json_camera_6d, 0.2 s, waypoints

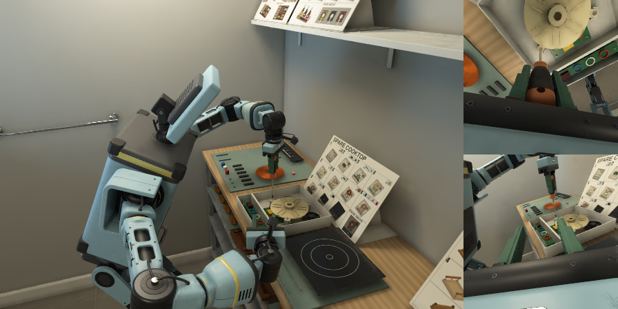R 103 205 1103, 4 -41 91, 100 -3 -6, 50. L 174 57 1447, 4 91 42, -51 38 -77, 33. Base. Camera 855, -4 -91 -42
{"right": {"position": [0.103, 0.205, 1.103], "rotation": [-0.049, -0.913, -0.404, 0.998, -0.027, -0.060], "gripper": 0.050}, "left": {"position": [0.174, 0.057, 1.447], "rotation": [0.858, 0.180, -0.481, -0.512, 0.377, -0.772], "gripper": 0.033}, "base": [0.000, 0.000, 0.000]}

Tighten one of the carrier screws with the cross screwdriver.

{"right": {"position": [0.103, 0.206, 1.103], "rotation": [-0.048, -0.913, -0.405, 0.998, -0.026, -0.059], "gripper": 0.050}, "left": {"position": [0.174, 0.056, 1.447], "rotation": [0.998, -0.023, -0.057, -0.043, 0.418, -0.907], "gripper": 0.000}, "base": [0.000, 0.000, 0.000]}
